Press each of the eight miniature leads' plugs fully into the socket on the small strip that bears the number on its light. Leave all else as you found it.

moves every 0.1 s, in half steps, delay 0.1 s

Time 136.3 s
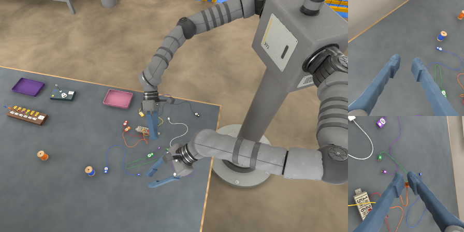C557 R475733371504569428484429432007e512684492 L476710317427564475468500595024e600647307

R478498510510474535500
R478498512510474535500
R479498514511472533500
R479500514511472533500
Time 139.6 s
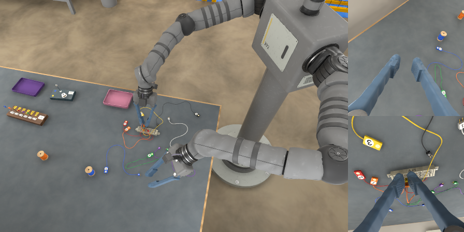C557 R462748397490590458597500477007e511682496 L476710317427564476468500595024e600647307

R500516500
R500512500
R500508500
R500508500
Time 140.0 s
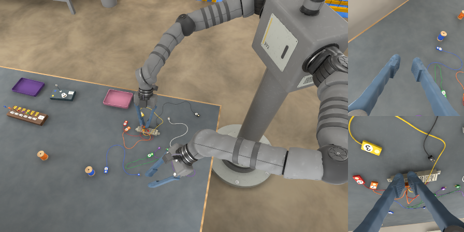C557 R462751397490590458597500477007e511682495 L476710317427564476468500595024e600647307

R500508500
R500508500
R500508500
R502508501
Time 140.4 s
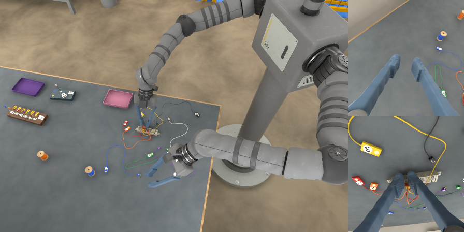C557 R462751397490590458597500477007e511683495 L476710317427564476468500595024e600647307

hold
hold
hold
R500500500500500500500
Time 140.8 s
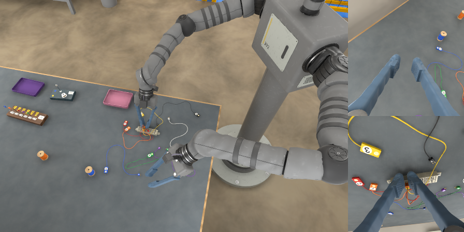C557 R462752397490590458597500477007e511683496 L476710317427564476468500595024e600647307

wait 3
R500500500500500500497
hold
hold
R500502500500500500506
hold
hold
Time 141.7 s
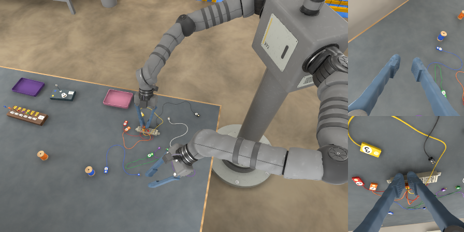C557 R462752397490590457597500477006e511683496 L476710317427564476468500595024e600647307

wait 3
R500506500
R500512500
hold
hold
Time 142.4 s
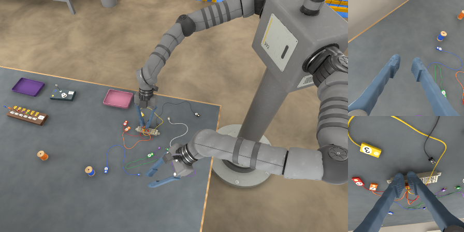C557 R462752397490590457597500477007e511684496 L476710317427564476468500595024e600647307

hold
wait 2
R502512499
R502514499
hold
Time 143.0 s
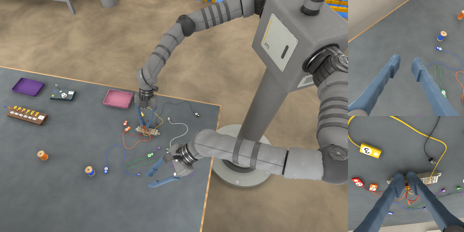C557 R462752397490590457597500477007e511684496 L476710317427564476468500595024e600647307

R502514499
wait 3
R500500500500500500500
hold
hold
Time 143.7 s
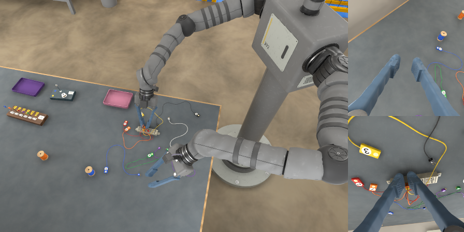C557 R462752397489590457597500477007e511684497 L476710317427564475468500595024e600647307

hold
R500500500500500500510
R500500500500500500506
hold
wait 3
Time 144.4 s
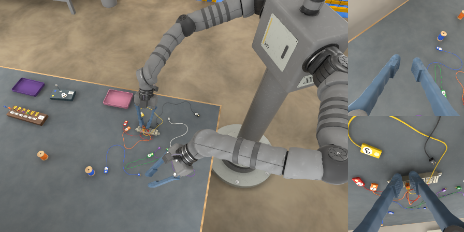C557 R462752397489590457597500477013e511684497 L476710317427564476468500595024e600647307

hold
hold
R499492496502500499500
R498480493
R495472484
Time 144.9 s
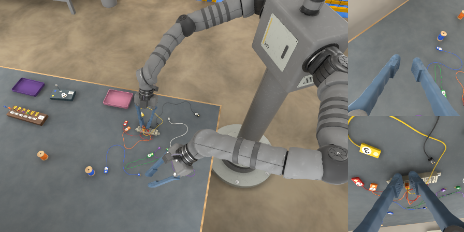C557 R462751396490590458597500477013e511683495 L476710317427564475468500595024e600647307

R494474479
R494484477
R495492482
R497498489
